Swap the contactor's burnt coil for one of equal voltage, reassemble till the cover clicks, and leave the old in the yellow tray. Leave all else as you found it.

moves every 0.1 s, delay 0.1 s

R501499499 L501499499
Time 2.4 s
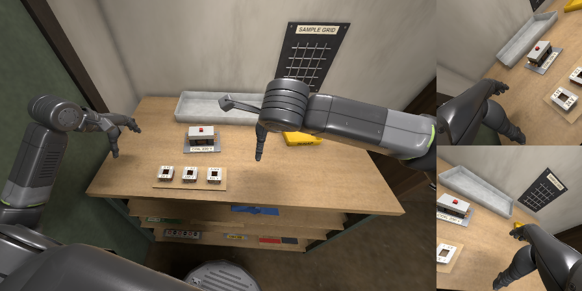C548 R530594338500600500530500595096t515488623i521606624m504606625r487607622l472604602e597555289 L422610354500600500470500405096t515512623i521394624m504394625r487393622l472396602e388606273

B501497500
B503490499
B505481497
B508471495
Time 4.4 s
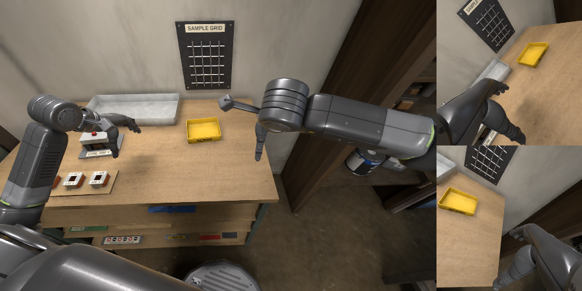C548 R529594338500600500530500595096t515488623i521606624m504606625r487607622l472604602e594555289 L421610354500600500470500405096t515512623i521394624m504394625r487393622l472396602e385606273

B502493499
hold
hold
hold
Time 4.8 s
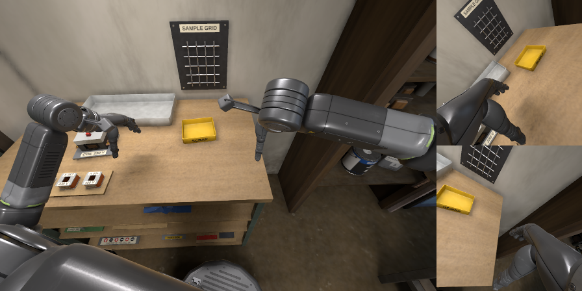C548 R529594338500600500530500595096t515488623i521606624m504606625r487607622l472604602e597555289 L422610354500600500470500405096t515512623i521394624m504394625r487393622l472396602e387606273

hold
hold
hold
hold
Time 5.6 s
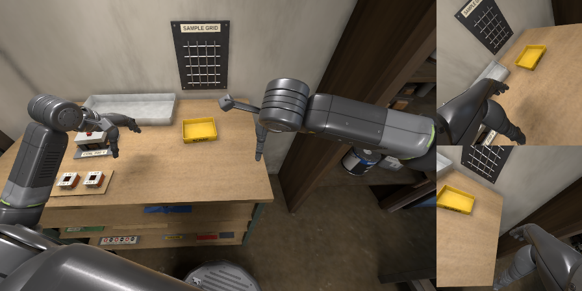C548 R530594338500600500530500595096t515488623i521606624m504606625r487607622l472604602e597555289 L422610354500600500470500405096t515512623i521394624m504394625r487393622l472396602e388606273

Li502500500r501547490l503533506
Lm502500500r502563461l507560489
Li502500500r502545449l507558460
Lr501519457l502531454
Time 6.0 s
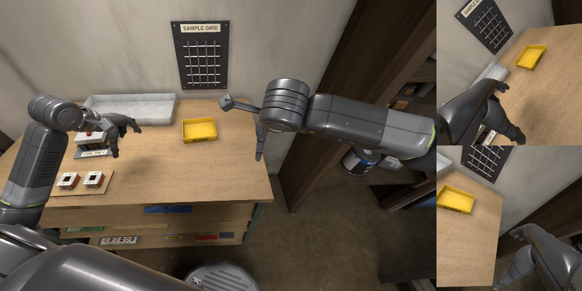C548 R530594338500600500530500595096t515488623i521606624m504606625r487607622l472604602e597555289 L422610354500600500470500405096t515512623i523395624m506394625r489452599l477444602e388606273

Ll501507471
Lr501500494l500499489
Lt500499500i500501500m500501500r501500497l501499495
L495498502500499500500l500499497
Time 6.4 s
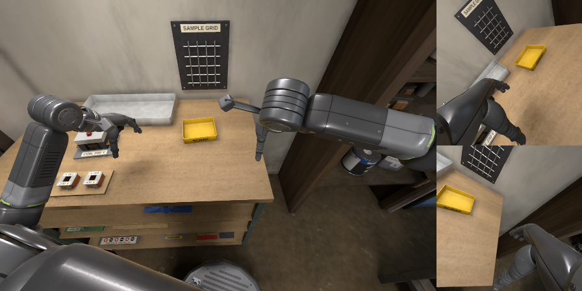C548 R530594338500600500530500595096t515488623i521606624m504606625r487607622l472604602e597555289 L422610354500600500470500405096t515512623i524395624m506394625r490460568l478462562e388606273

L488497506500497500500l501499499
L476496512500494500500
L466496517500492500500
L459495520500490500500
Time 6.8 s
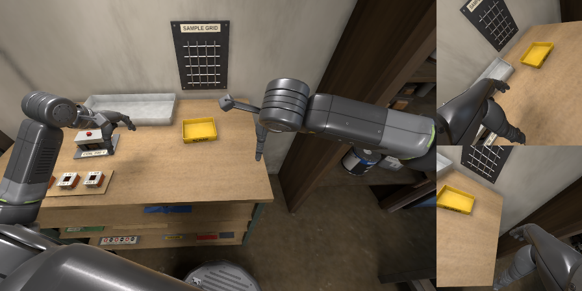C548 R530594338500600500530500595096t515488623i521606624m504606625r487607622l472604602e597555289 L415610358500600500476500403096t515511623i524396624m506395625r490460566l479461560e387605274

L456494522500490501500
L454494522501489501500
L454495522501489501500
L455497522500489501500
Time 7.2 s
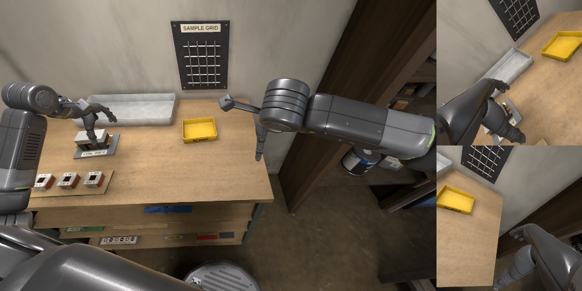C548 R530594338500600500530500595096t515488623i521606624m504606625r487607622l472604602e597555289 L396608367500600500490500400096t515511623i524396624m506395625r490460566l479461560e385601277

L454498523500489501500
L455504522501489500500
L457511521501490500500
L464521518501492501500
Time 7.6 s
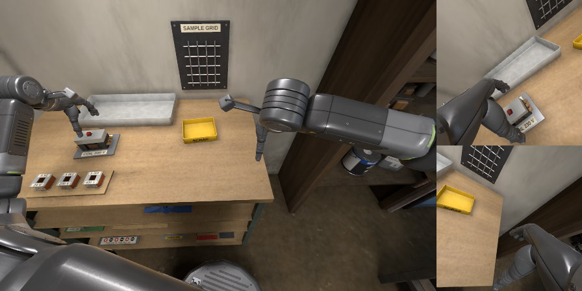C548 R530594338500600500530500595096t515488623i521606624m504606625r487607622l472604602e597555289 L377609377501600500506500400096t515511623i524396624m506395625r490460566l479461560e383595282

L474528513500493501500
L485528507
L495522503
L500512500501500501500
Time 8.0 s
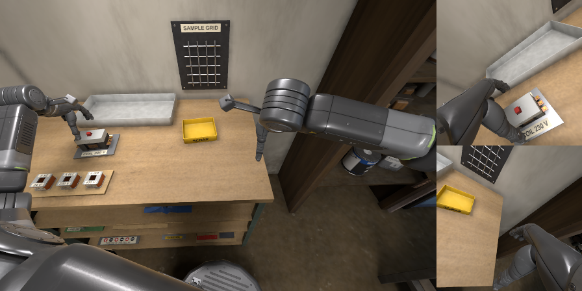C548 R530594338500600500530500595096t515488623i521606624m504606625r487607622l472604602e598555288 L367620382501600499513499401096t515511623i524396624m506395625r490460566l479461560e384594285

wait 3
R501499499
hold
hold
L502497498
hold
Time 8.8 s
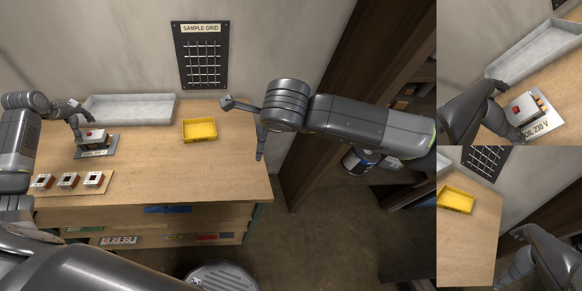C548 R530594338500600500530500595096t515488623i521606624m504606625r487607622l472604602e598555288 L367622382500600500513500401096t515511623i524396624m506395625r490460566l479461560e385596285

hold
hold
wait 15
L500510499500499500500t500490501i500508501m500505500
L499521500t500485501i500514501m500511500
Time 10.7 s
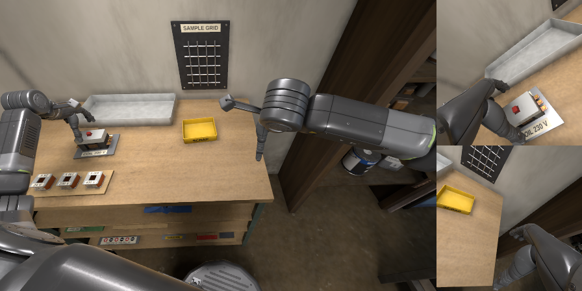C548 R530594338500600500530500595096t515488623i521606624m504606625r487607622l472604602e598555288 L367622382500600500513500401096t515511623i524396624m506395625r490460566l479461560e385596285

L500524499t500484501i500514501m500512500
L500516499t500487500i500512500m500512500
L500508499t500486500i500511500m500512500
Lt500487500i500511500m500512500
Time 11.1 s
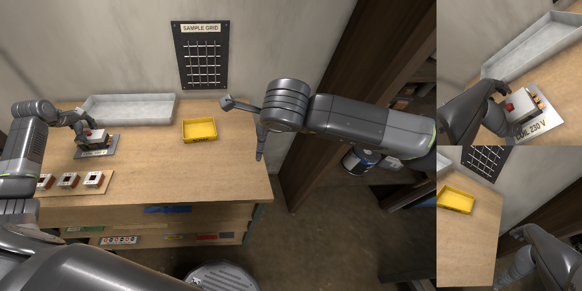C548 R530594338500600500530500595096t515488623i521606624m504606625r487607622l472604602e598555288 L367630382500600500514500401070t515494624i524411626m506407625r490460566l479461560e386599284

L501499499t500494500i500511500m500512500
Lt500501500i500505500m500510500
Li500499500m500501500
Lt501483498i499508499m500506498r500500499l500500498
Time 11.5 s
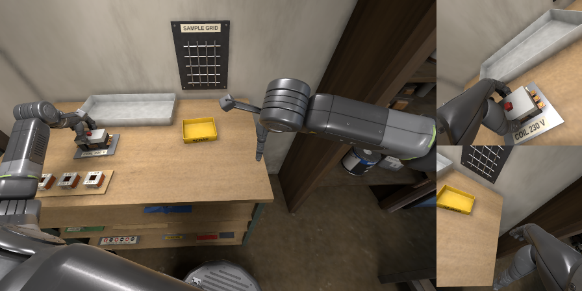C548 R530594338500600500530500595096t515488623i521606624m504606625r487607622l472604602e598555288 L367631382500600500514500401053t515488624i524420626m506420626r490460566l479461560e386599284

Lt503465492i498516497m500513496r500500497
L501498499501500500500t504453485i498523495m500520494l500500497
L501496499505500501500t504455486i498523495r500500497
L501493499509500501500t504454484i498525494m499523493r500500497l501500497
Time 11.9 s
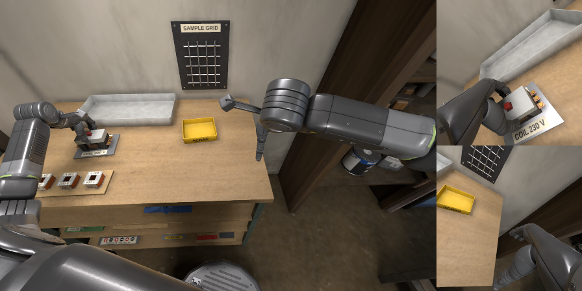C548 R530594338500600500530500595096t515488623i521606624m504606625r487607622l472604602e598555288 L367631382500600500514500401050t515486624i523421625m506421625r490460564l479461558e387599284

L501488499509500501500
L501484499506500501500t504457486m499522493r500500497l501499498
L501486499t504459487i498522495m500520493r499500497l500500498
Lt503464490i499520496m500517495l500500498
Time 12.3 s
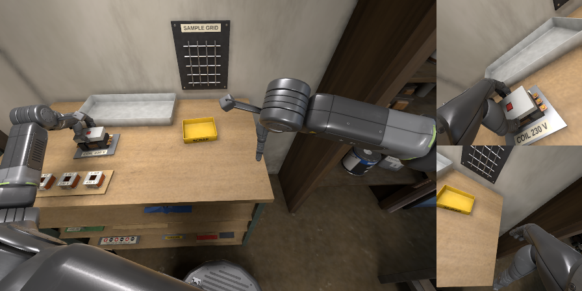C548 R530594338500600500530500595096t515488623i521606624m504606625r487607622l472604602e598555288 L367628382499600510514510402049t515486624i524421625m506421626r491460561l479460555e387601280

L500500499501500500500t502468492i499517497m500515496r500499497l500500498
L500500499t502471494i499515498m500513497r500499498l500499498
L501499499t502474495i498514498m499512497
L501494499t502476495i499513498m499511497r500499499l500499499
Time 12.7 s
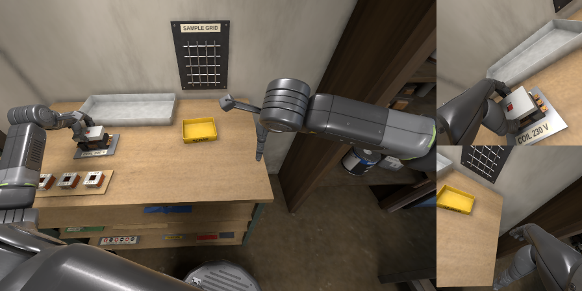C548 R530594338500600500530500595096t515488623i521606624m504606625r487607622l472604602e598555288 L367627382499599511514511402050t515486624i524421626m507421625r490459557l479460552e387602279

L501487499t502476496l500499499
L503476499t502469493i499517497m500514496r500498499
L508465500499500500500t503461489i498521496m500518495
L520465501t504457487i498522495m500520494
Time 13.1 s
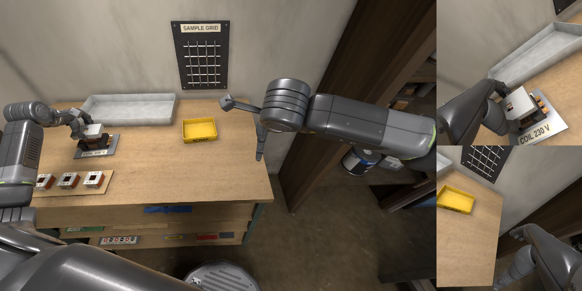C548 R530594338500600500530500595096t515488623i521606624m504606625r487607622l472604602e598555288 L367623382499599511514511402050t515487624i524421626m506421625r490458556l478458551e386600280

L537475503497500500500t504457486r499499500
L550488504496500500500m499520494
L554494505497500500500t504459487
L553503504497500499500t504462489i498520496m499518495
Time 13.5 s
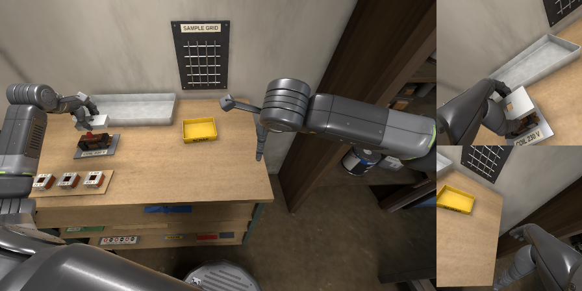C548 R530594338500600500530500595096t515488623i521606624m504606625r487607622l472604602e598555288 L380613383498600507514507401050t515486624i524422625m507421625r490457556l478458551e385597284

L551511504497500499500t503465490i498519496m499517495
L545523503497500499500t503468492i498517497m499515496
L536534502497500500500t503471493i498516497m499514496
L525543501t503472494i499515498m500513497
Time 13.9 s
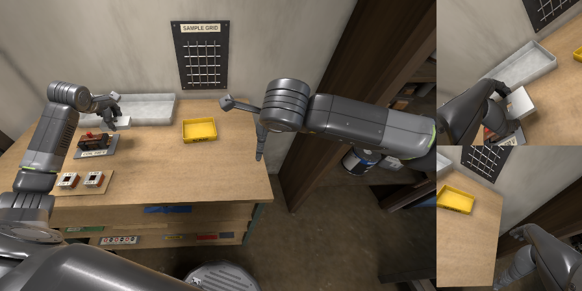C548 R530594338500600500530500595096t515488623i521606624m504606625r487607622l472604602e597555288 L400618385499600503515503401050t515486624i524422625m506421625r490457556l478458551e391601289

L516547500
L509543499500500499500
L504536499t502470493i498516497m499514496
L502524499t502468493i498517497m499515496
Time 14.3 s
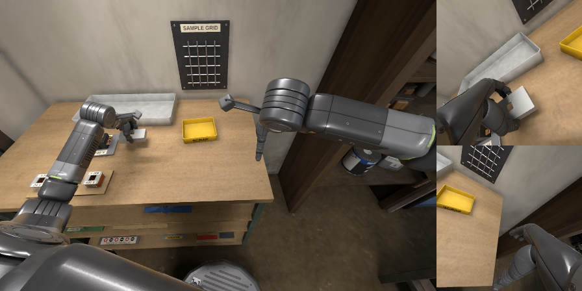C548 R530594338500600500530500595096t515488623i521606624m504606625r487607622l472604602e597555288 L408636385499600501515501401050t516486624i524421626m507421625r490457556l478458551e396608286

L501514499t503466492i498518497m499516496
L501507499t503464491i498519496m500517495
hold
hold
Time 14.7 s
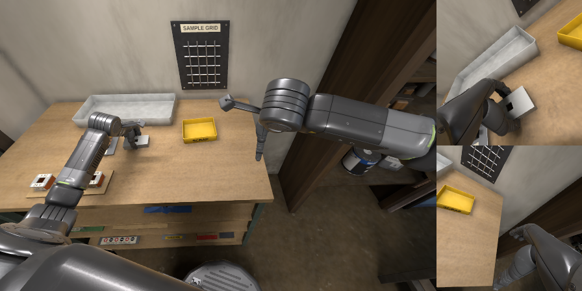C548 R530594338500600500530500595096t515488623i521606624m504606625r487607622l472604602e597555288 L408644385500600501515501401050t516486624i524421626m506421625r490457556l478458551e398611285

hold
hold
hold
L500498499
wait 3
L500498498t501482497i499509499m500509498
L500497498t500499500i500501500m500501500
Lt500501500i500499500m500499500
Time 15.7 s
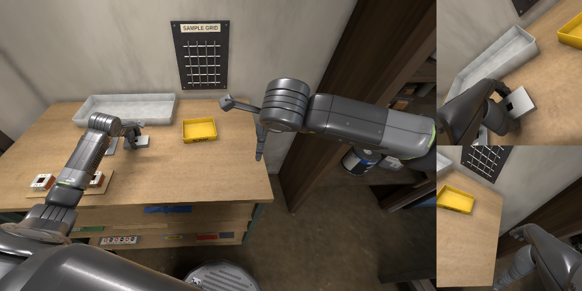C548 R530594338500600500530500595096t515488623i521606624m504606625r487607622l472604602e597555288 L408644385500600501515501401050t515486624i524421626m507421625r490457556l478458551e398611285

L501495499t500501500i500498500m500498500
L501489499t500501500i500498500m500498500
L500480499t500502500i500497500m500497500
L499466499t500508500i500492500m500492500r500502503l501502502
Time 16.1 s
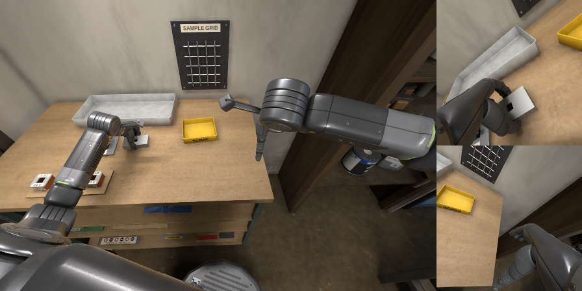C548 R530594338500600500530500595096t515488623i521606624m504606625r487607622l472604602e597555288 L408643385499600501515501401055t515489624i524419626m507419625r490457556l478458551e398610285

L496454499t500511500i500488500m500487500r500501503l501503503
L487449498t500514500i500484500m500484500r500502506l500501504
L477452497t500514499i500486500m500484500l500501503
L464462496m500490499
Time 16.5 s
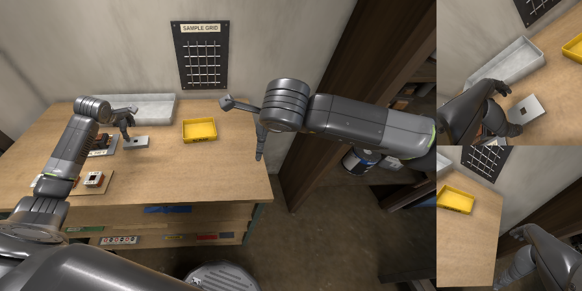C548 R530594338500600500530500595096t515488623i521606624m504606625r487607622l472604602e597555288 L406626385499600501515501401079t515500625i524406626m507406626r490458560l479461554e394605288

L455474494i500496499r500500502l500500502
L447486493499500500500m500499500r500500502l501500502
L446495494r500500502
L448502494r500500502l501500502
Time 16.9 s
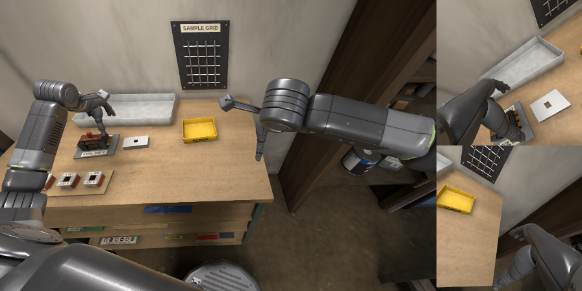C548 R530594338500600500530500595096t515488623i521606624m504606625r487607622l472604602e597555288 L388615384500600501515501401096t515510623i524397625m507396625r490459563l478461557e387597287

L454506495500500500500
L466510496r500500501l500500502
L481511497r500501501
L492507498
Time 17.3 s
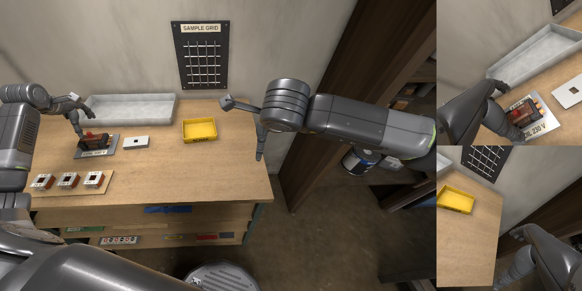C548 R530594338500600500530500595096t515488623i521606624m504606625r487607622l472604602e598555288 L369618382500600500514500401096t515510624i524397625m507396625r490459565l479461559e384594285

hold
hold
hold
hold
hold
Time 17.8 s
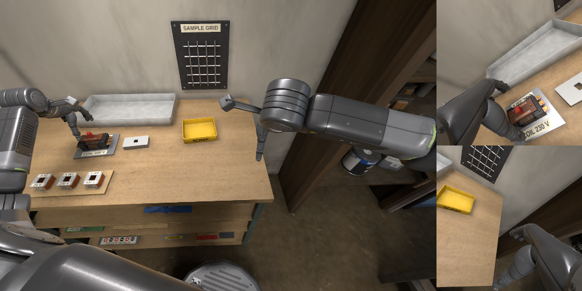C548 R530594338500600500530500595096t515488623i521606624m504606625r487607622l472604602e598555288 L367620382500600500515500401096t515510624i524397625m507396625r490460566l478461560e384594285

L502499499
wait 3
Li499500500m499501500
Lt500501500i497499500m499517498
Lt500502500i495498500m498543486
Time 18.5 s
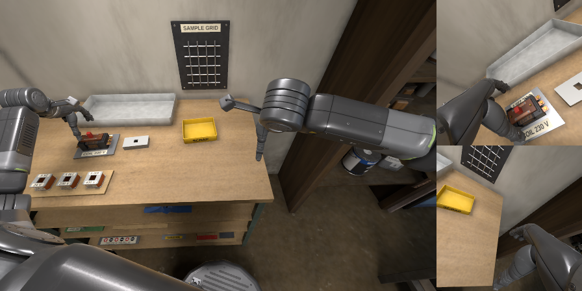C548 R530594338500600500530500595096t515488623i521606624m504606625r487607622l472604602e598555288 L367620382500600500515500401096t515510624i524397625m507396625r490460566l478461560e384594285

Li493498499m499554462
Lt500501499i494499499m501539456
Lt500501500m501518468
Lm501504488
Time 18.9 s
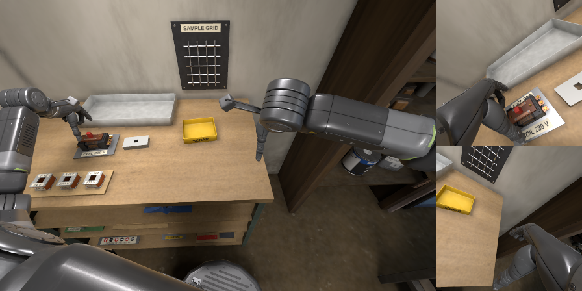C548 R530594338500600500530500595096t515488623i521606624m504606625r487607622l472604602e598555288 L367620382500600500515500401075t515511623i518395624m505447600r490460566l478461560e384594285

Lm500502493
hold
L501501499500501500500t500494501i500505501
L501506499t500489501i500511501
